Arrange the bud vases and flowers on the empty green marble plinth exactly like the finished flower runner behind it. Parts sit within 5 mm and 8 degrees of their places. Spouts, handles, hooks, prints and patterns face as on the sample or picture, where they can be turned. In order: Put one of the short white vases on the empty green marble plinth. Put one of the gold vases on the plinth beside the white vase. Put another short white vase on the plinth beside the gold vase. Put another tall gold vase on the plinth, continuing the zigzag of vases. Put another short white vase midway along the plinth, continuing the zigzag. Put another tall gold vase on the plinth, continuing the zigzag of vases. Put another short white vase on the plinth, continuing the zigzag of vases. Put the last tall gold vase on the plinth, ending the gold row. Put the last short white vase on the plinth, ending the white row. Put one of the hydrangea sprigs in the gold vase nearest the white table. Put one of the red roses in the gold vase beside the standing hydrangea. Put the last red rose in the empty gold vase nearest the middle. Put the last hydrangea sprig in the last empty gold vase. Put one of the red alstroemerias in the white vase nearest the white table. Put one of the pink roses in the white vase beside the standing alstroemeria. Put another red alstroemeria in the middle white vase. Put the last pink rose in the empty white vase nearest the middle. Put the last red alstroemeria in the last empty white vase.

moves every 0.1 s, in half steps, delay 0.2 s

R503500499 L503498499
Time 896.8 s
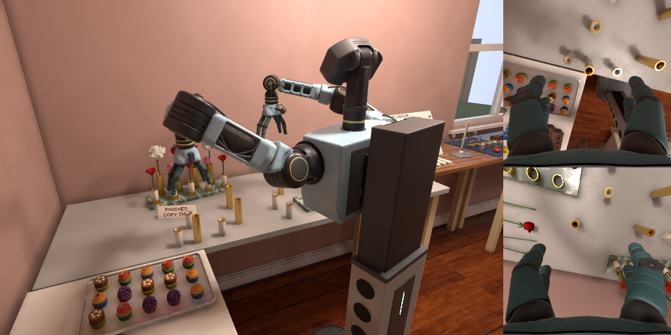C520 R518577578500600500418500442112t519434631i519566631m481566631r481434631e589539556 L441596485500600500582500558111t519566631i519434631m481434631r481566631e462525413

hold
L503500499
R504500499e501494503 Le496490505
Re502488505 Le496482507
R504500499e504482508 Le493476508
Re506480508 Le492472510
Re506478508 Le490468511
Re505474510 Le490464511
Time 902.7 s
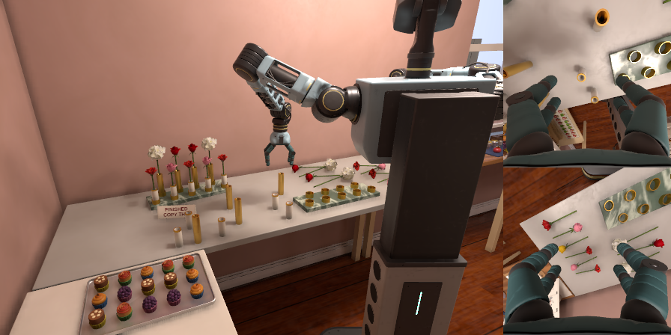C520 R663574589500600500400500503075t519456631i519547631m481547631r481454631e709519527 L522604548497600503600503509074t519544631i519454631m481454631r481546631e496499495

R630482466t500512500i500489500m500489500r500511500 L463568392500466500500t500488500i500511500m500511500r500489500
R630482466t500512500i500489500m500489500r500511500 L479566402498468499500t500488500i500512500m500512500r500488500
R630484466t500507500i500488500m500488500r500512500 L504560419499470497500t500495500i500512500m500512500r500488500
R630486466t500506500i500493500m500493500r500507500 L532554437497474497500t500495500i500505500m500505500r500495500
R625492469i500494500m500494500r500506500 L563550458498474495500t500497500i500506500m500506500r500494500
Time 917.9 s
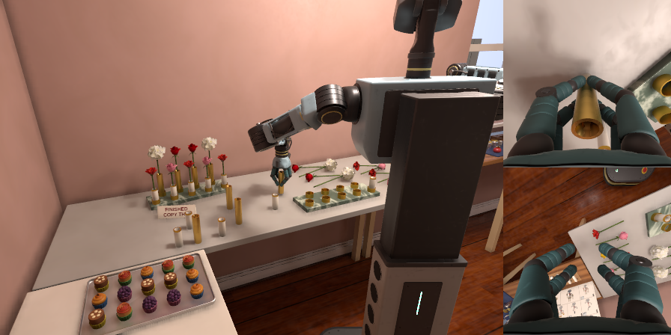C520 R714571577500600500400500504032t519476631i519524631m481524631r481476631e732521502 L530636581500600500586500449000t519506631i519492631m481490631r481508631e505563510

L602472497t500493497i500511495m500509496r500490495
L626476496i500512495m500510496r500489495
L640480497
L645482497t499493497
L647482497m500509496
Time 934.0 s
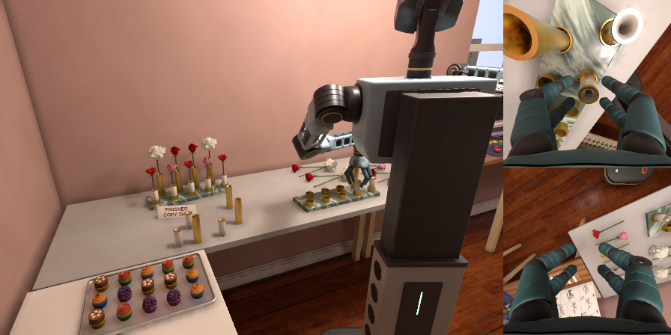C520 R714571577500600500400500504032t519476631i519524631m481524631r481476631e732521502 L615630564502600502572500431038t518528631i519474631m481474631r481527631e547575526

L420478481498502499500
L395490475498504499500
L374498468497504501500
L364502466497504501500
L359504462497504501500e385482442
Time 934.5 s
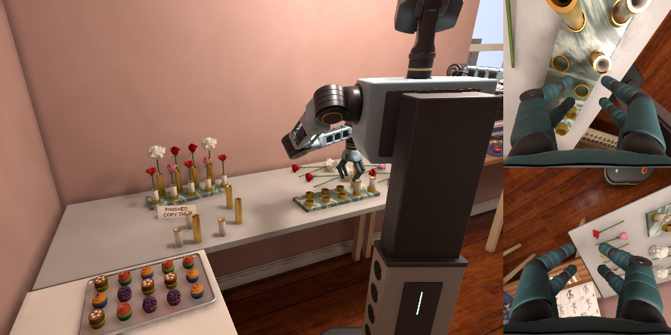C520 R714571577500600500400500504032t519476631i519524631m481524631r481476631e732521502 L600625561502600502571500430037t518527631i519473631m481473631r481527631e532575522

L359502460497504501500
L358502458
L358500458497502501500
L359500456
L359498454497500501500
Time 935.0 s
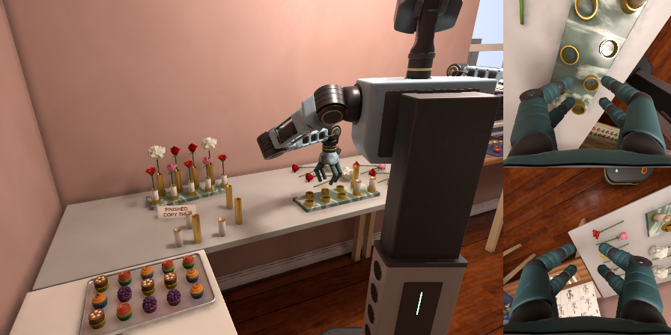C520 R714571577500600500400500504032t519476631i519524631m481524631r481476631e732521502 L573625554502600501569499428037t518527631i519473631m481473631r481527631e509569509

L362494453497498501500
L362492451
L363488449499496502500
L364486445499496502500
L366484446499496502500
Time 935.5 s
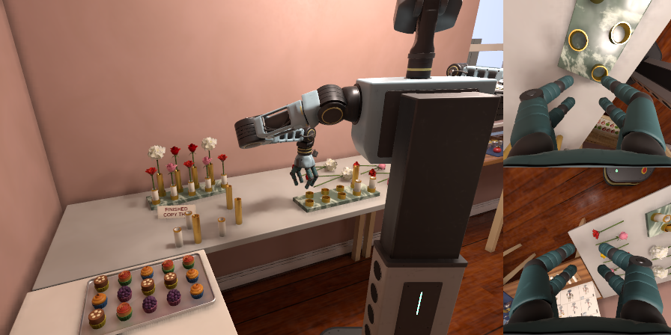C520 R714571577500600500400500504032t519476631i519524631m481524631r481476631e732521503 L545625545502600500570499429037t518527631i519474631m481473631r481527631e491551492

L367484444499494502500
L368482442499494502500
L368480442499492502500
L368478440499492502500
L368478440499492502500
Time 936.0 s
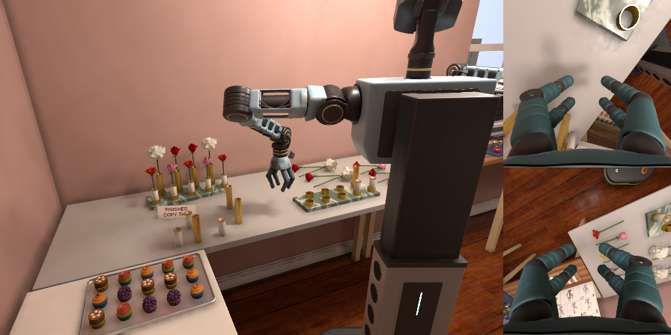C520 R714570577500600500400500504032t519476631i519524631m481524631r481476631e732521503 L519622534501600500573499431037t518527631i519474631m481473631r481527631e486524479

L369480438501490503500
L369482438501490504500
L373486438
L383490441499494502500
L407500451
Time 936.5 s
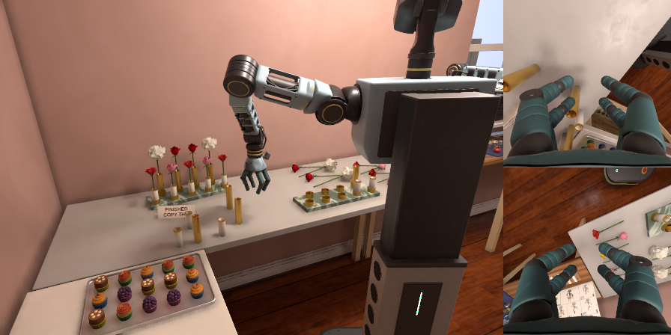C520 R714570577500600500400500504032t519476631i519524631m481524631r481476631e732521503 L490618521500600500577500436037t518527631i519474631m481473631r481526631e490506471

L432510464
L459512478
hold
hold
L499500497
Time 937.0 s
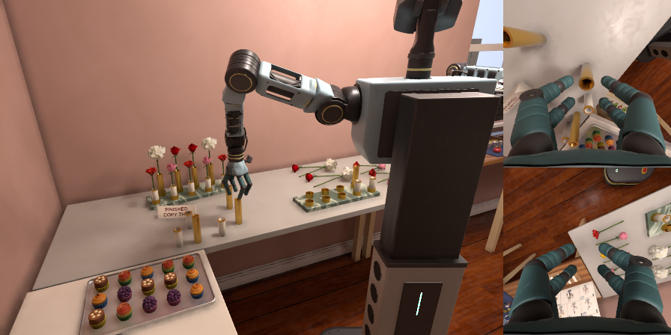C520 R714570577500600500400500504032t519476631i519524631m481524631r481476631e732521503 L479619515500600500578500437037t518527631i519474631m481473631r481526631e490505468

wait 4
L503500499
hold
hold
hold
L504510499t500495500i500505500m500505500r500495500
L506524502
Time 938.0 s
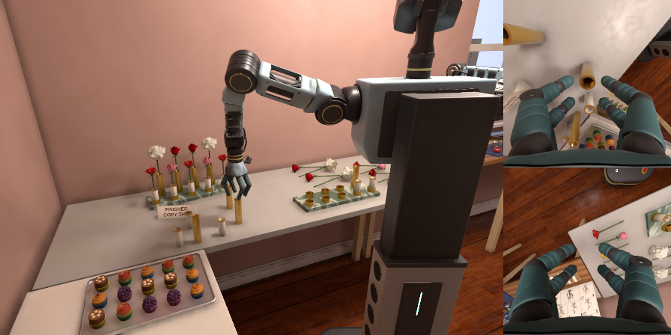C520 R714570577500600500400500504032t519476631i519524631m481524631r481476631e732521503 L479620515500600500578500437037t518527631i519474631m481473631r481526631e490505468

L508542503t500495500i500505500m500505500r500495500
L506556502t500495500i500505500m500505500r500495500
L504566499t500495500i500505500m500505500r500495500
L503572499t500495500i500505500m500505500r500495500
L503568499t500495500i500505500m500505500r500495500
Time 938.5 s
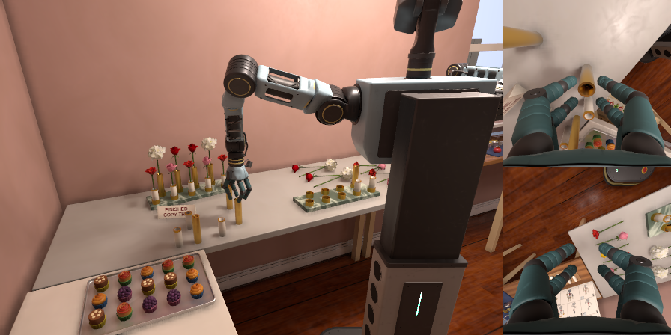C520 R714570577500600500400500504032t519476631i519524631m481524631r481476631e732521503 L480626516500600500578500437024t518520631i519480631m481479631r481520631e488511472

L501558498t500495500i500505500m500505500r500495500
L501544498t500495500i500505500m500505500r500495500
L501530496t500495500i500505500m500505500r500495500
L501518498t500495500i500505500m500505500r500495500
Lt500495500i500505500m500505500r500495500
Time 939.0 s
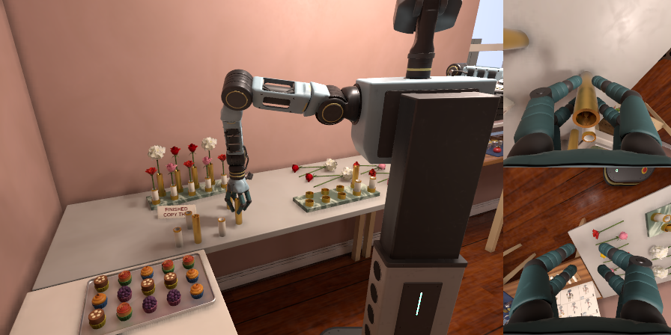C520 R714570577500600500400500504032t519476631i519524631m481524631r481476631e732521503 L480639516500600500578500437008t518512631i519487631m481487631r481513631e486519475

Lt500495500i500505500m500505500r500495500
L501496498t500495500i500505500m500505500r500495500
L501480498t500498500i500503500r500497500
L504462499t500495498i500506497m500507497r500494497
L517456506t500492496i500512495m500512495r500489495
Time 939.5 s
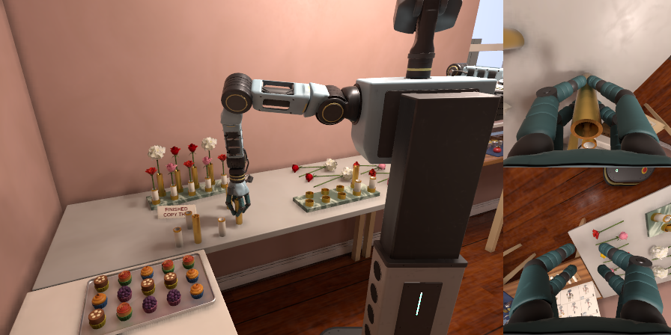C520 R714570577500600500400500504032t519476631i519524631m481524631r481476631e732521503 L480640516500600500578500437000t519506632i519492632m481491632r481508631e486520476

L535458516t500490495i500515493m500515493r500486493
L564466530
L587472542
L609478552e494526504
L620482558m500509495e493544514
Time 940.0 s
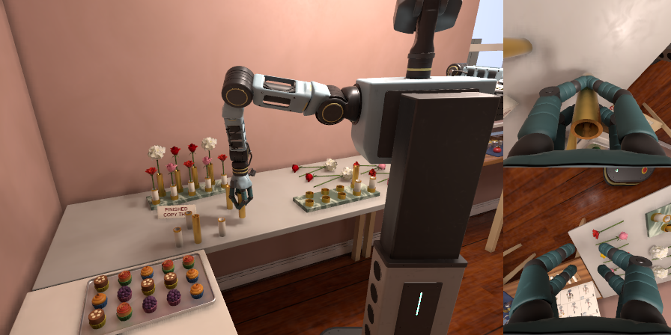C520 R714570577500600500400500504032t519476631i519524631m481524631r481476631e732521503 L486633519500600500578500437000t520502630i519496630m481497630r481504630e487515475

L625484562
L627486562
L629486563
L629488561503498499500
L629488561
